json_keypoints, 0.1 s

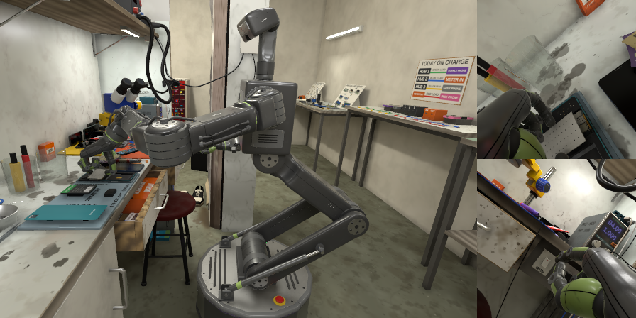R 283 -448 636, 71 5 -70, 70 5 71, 0, tips 33 78 95, 29 110 121, 6 40 64, -10 38 59, -22 38 54. L 561 161 741, 5 1 -100, -100 -2 -5, 22, tips 17 -20 107, 17 -71 108, 6 -45 65, -10 -42 57, -22 -41 52. Base. Camera 168 978 1071, -7 -95 -30, -100 6 5
{"right": {"points": [198.5, -454.1, 720.6, 276.4, -448.1, 629.0, 290.4, -447.0, 643.2], "thumb": [33.0, 78.1, 94.7], "index": [28.6, 109.9, 121.3], "middle": [5.5, 40.1, 64.1], "ring": [-10.0, 37.8, 58.5], "little": [-22.1, 37.6, 54.3]}, "left": {"points": [555.7, 159.9, 861.1, 540.2, 160.2, 740.2, 582.7, 161.1, 742.2], "thumb": [17.1, -20.5, 107.1], "index": [17.0, -71.2, 108.3], "middle": [6.4, -44.7, 64.7], "ring": [-10.5, -42.1, 57.4], "little": [-21.7, -41.3, 52.2]}, "base": [0.0, 0.0, 0.000]}

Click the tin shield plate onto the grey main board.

{"right": {"points": [198.4, -454.1, 720.8, 276.3, -448.1, 629.2, 290.4, -447.0, 643.4], "thumb": [33.2, 77.6, 94.8], "index": [29.1, 109.8, 121.6], "middle": [5.5, 39.7, 64.6], "ring": [-10.1, 37.8, 58.4], "little": [-21.9, 37.5, 54.2]}, "left": {"points": [566.5, 149.9, 858.6, 554.4, 150.3, 738.4, 581.8, 150.8, 738.8], "thumb": [17.1, -23.3, 106.0], "index": [17.7, -66.2, 106.8], "middle": [6.5, -44.8, 64.7], "ring": [-10.7, -42.3, 57.1], "little": [-21.1, -40.8, 52.4]}}
